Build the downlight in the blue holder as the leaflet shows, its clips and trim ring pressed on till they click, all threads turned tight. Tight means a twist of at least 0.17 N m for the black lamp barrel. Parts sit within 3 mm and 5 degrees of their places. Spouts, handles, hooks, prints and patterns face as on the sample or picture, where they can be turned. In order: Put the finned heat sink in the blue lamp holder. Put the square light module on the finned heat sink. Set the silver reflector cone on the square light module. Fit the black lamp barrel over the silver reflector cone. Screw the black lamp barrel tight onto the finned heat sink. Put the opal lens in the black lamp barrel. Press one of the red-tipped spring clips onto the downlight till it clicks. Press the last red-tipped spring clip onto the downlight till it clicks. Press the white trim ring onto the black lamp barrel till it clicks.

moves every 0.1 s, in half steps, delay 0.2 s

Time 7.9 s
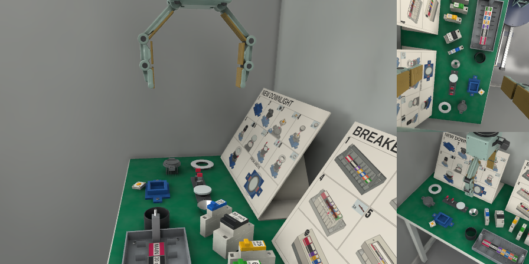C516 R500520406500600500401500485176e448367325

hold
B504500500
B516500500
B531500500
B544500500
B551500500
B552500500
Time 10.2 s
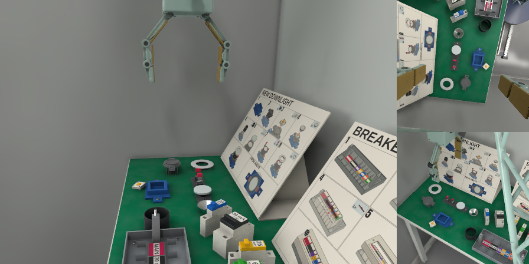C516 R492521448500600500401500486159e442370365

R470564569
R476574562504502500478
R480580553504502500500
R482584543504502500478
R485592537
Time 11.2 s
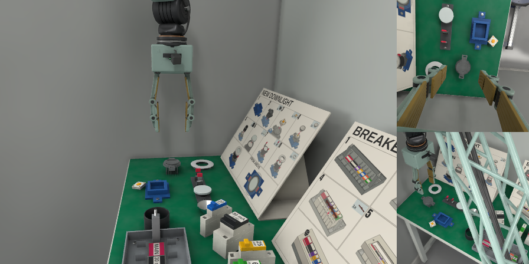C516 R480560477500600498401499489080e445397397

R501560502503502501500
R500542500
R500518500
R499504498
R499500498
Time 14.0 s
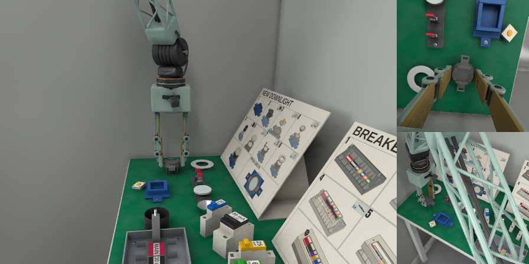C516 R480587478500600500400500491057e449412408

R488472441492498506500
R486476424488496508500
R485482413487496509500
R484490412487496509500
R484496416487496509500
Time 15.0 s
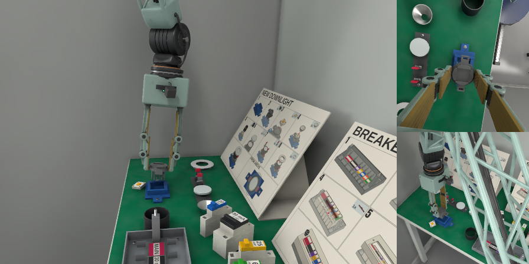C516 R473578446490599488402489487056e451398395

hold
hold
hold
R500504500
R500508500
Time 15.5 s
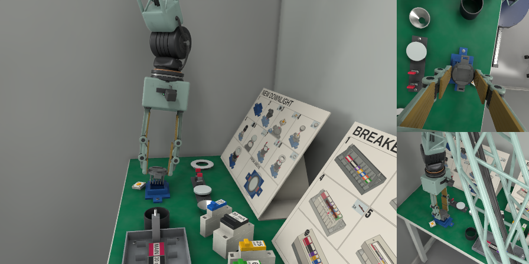C516 R473580444490598486402488487056e451399396

R500510500501500502500
R500510500
R501508502
R503504505
R503502505502500499500
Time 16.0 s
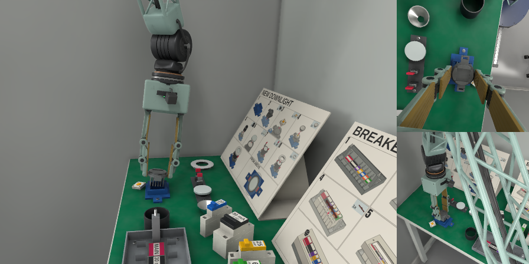C516 R473582444489598486402487486056e452401397

R502502504504500495500
R500504500508500494500
R497504499510500493500
R499508498511500495500
R499508498508500494500
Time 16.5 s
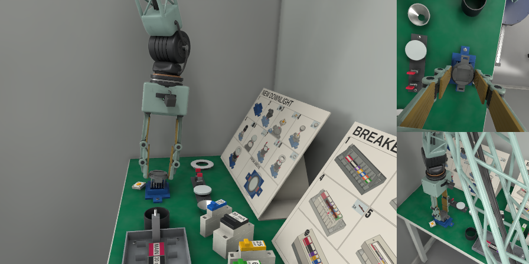C516 R473583444492599490401490486056e451400396

R498508496508500494500
R496508497506500495500
R499506498504500495500
R499506498
R499504498500500500500
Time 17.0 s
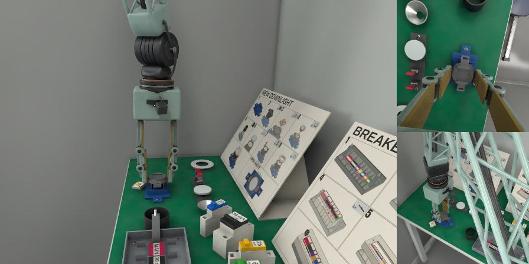C516 R473585443498600500401498486056e449396394

hold
hold
hold
R500500500500500500500
hold
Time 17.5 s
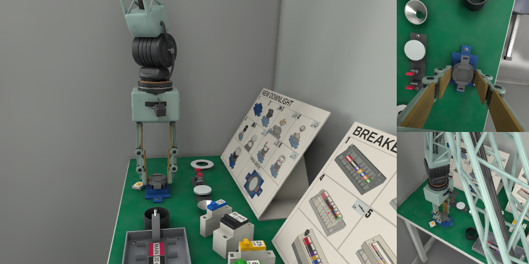C516 R473586443499600501401499486056e449396394

hold
hold
R500500500500500500511
hold
hold
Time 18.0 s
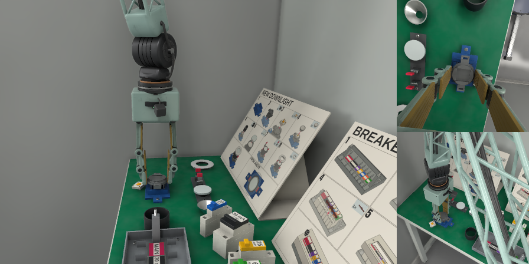C516 R473586443499600502401499486056e449396394

hold
hold
hold
R500484500498500501500
R497468499497496499495
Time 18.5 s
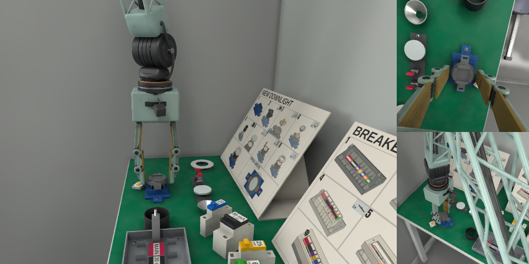C516 R472586443499600502401499486068e449396394

R488466502500478496500
R477474507501458493488
R465488511499444489500
R458498515496438488494
R455506517495434487500
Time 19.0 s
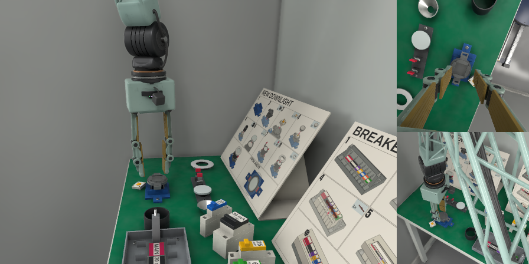C516 R469579444503600502407503464055e444391391

R458512515495434487495
R463518510495440489500
R471522508495448491500
R481522507496464493500
R490520503498480496500
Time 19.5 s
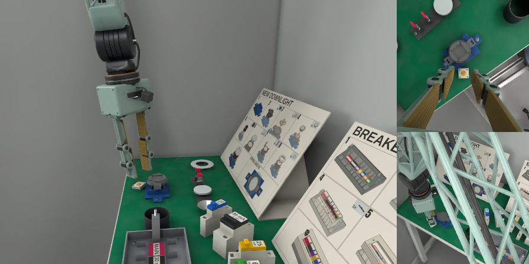C516 R458582447513599502444509417043e432392397

R496514502
R498504501500498500500
hold
hold
R503512501500500500497
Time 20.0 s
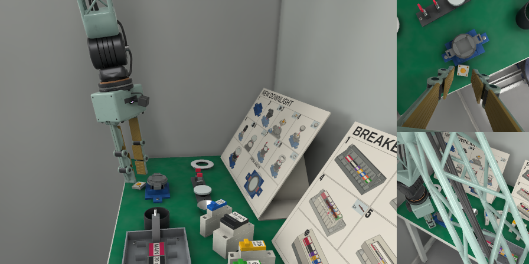C516 R456586448516599502457509410044e429394400

R504524500
R504528500
R504522500
R503514501
hold
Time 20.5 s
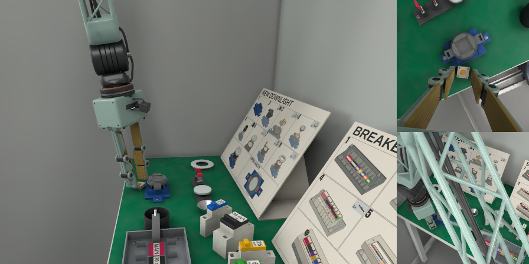C516 R457590448516599502457509410040e430397403

R500500500
R500500500500500500486
hold
hold
hold
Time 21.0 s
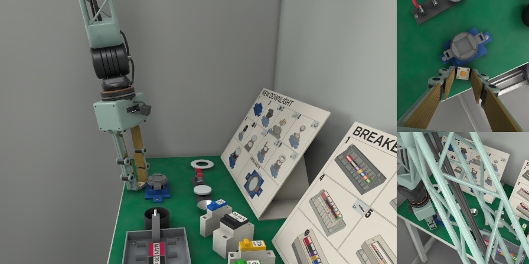C516 R457592448516599502457509410039e431399404

hold
hold
R500484500501502502500
R500468500501506502500
R504458498502524504500
R508458498504544507500
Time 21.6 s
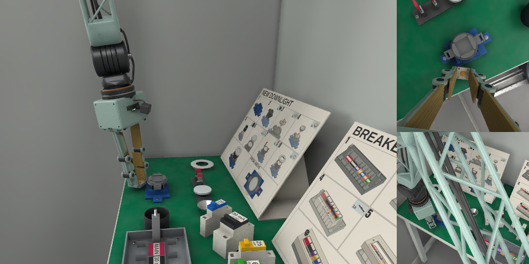C516 R457589448515599502456509411029e431398403

R518456495505556511500
R526458489505562513500
R538470487504564512500
R546480485502564512500
R545494486501558511500
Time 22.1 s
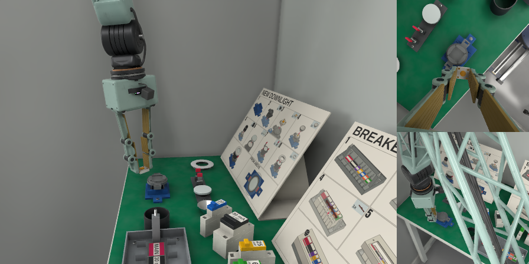C516 R462578447508600501419507441029e434390394

R542506485500550509500
R529514490498534505500
R520516494499518503500
R507510496500508500500
hold
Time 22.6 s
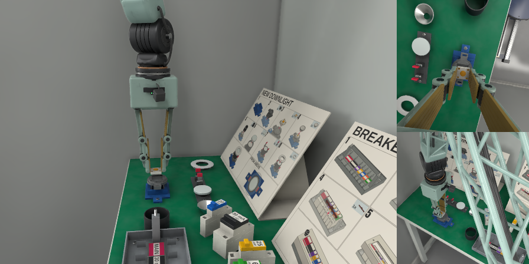C516 R472578443500600500402500482029e445391391

R500500500
hold
hold
hold
R500502500
R500506500
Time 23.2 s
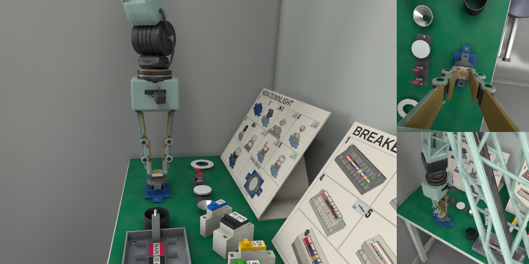C516 R473579443500600500401500485029e447392391

R500508500500502500500
R500508500
R500508500
R500508500
R500508500
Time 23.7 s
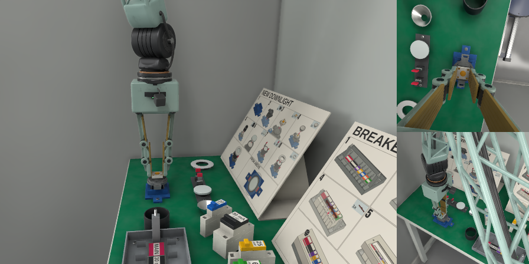C516 R473580443500600500401500485029e447393392

R500506500
R500504500
hold
hold
R500502500500500500510
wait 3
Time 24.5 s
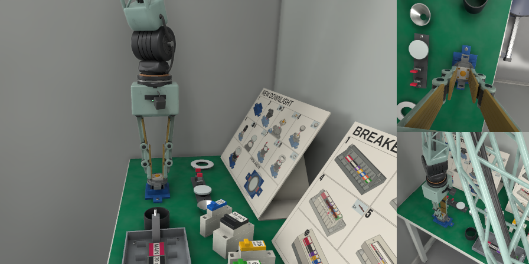C516 R473582443500600500401500485029e447394393

hold
hold
hold
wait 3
R501484497
R506468495500500500505
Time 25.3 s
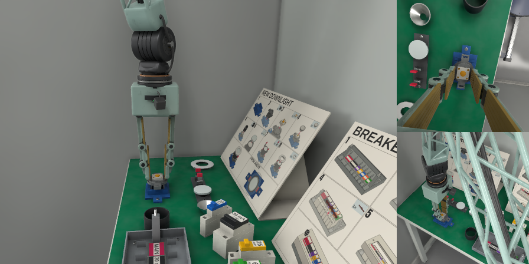C516 R473582443500600500401500485039e448394393

R524468481
R544482468500500500511
R566494450
R579500439500500500506
R584512436
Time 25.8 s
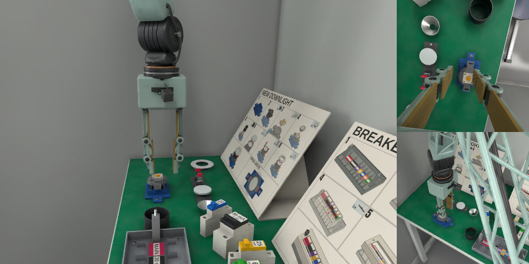C516 R479576438500600500401500485050e449390387

R584518436497500499505
R579522439497500499500
R569526446
R550528461
R531526477
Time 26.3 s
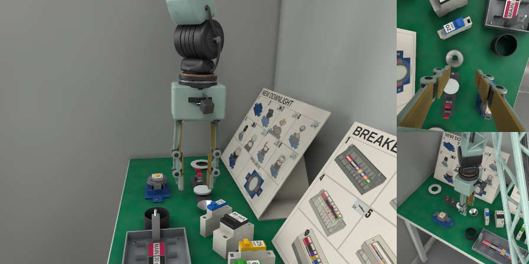C516 R502580421499600500401499485061e466391378

R512516489
hold
hold
hold
R500512500
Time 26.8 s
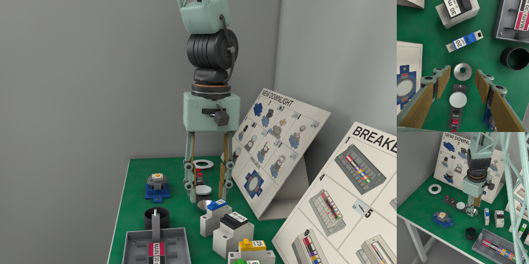C516 R507585416499600500401499485061e474395376

R500524500
R501530502
R500524500
R500514500
hold
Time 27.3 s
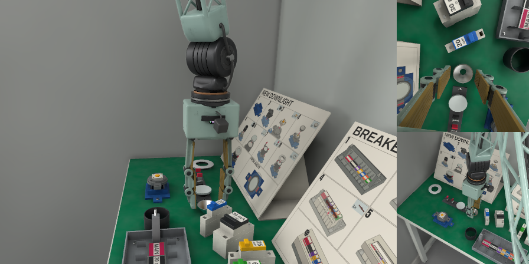C516 R508589417500600500401500485061e475398378

hold
R500500500502500499486
hold
R500500500500500500500
hold
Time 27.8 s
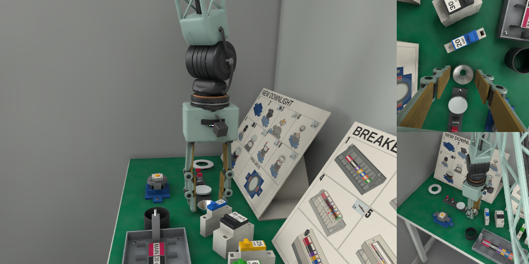C516 R507591416500600500401500485061e475399379

hold
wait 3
R498484501
R494468505
R477458516
R456460532
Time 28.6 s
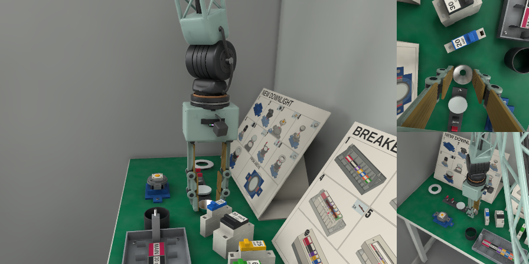C516 R507590417500600500401500485048e475398379

R437460548
R426462556
R419470562
R418474563
R420482559
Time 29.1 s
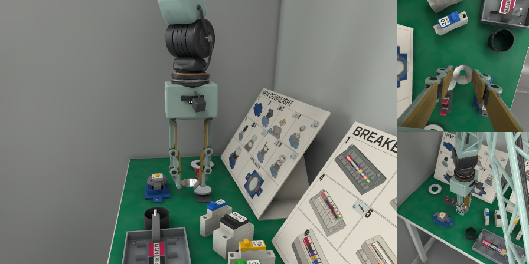C516 R494578426501600500401501485048e461390380

R428490553
R446502539
R466512526
R486512512
hold
